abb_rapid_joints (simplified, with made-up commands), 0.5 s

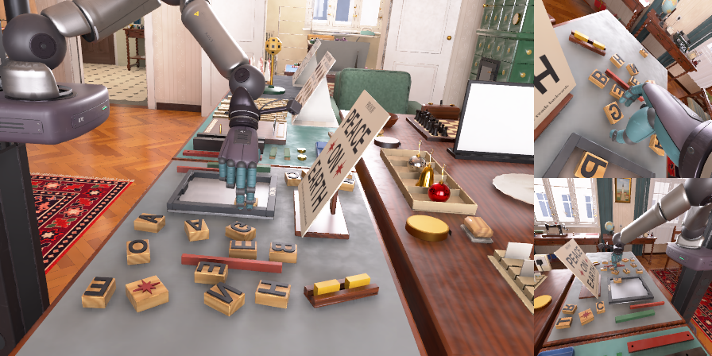R joints -44 67 -59 102 27 36 74, 515 -96 79, 0 0 -100, 2 -100 0, 59, tips 15 10 125, 24 84 125, 7 84 125, -10 40 66, -21 39 59. Torso joints 728. Base. Camera 579 -901 434, -3 93 -36, 100 5 5
MoveAbsJ [-43.9,67.0,-58.7,102.1,26.6,36.4,74.5], v10, fine, tool0;
g_MoveTo 59.0;
Set_thumb [15.2,9.8,124.6];
Set_index [23.9,83.8,125.4];
Set_middle [6.6,83.8,125.5];
Set_ring [-9.8,40.2,66.0];
Set_little [-21.4,38.6,59.1];
Set_torso [727.9];
Set_base [0.0,0.0,0.0];

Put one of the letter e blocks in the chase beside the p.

MoveAbsJ [-28.3,77.3,-64.1,79.6,33.1,74.7,106.3], v200, fine, tool0;
g_MoveTo 59.3;
Set_thumb [15.5,10.4,124.7];
Set_index [23.9,84.0,125.4];
Set_middle [6.6,84.0,125.5];
Set_ring [-9.9,40.4,65.4];
Set_little [-21.1,38.4,58.4];
Set_base [-0.1,-0.1,0.0];
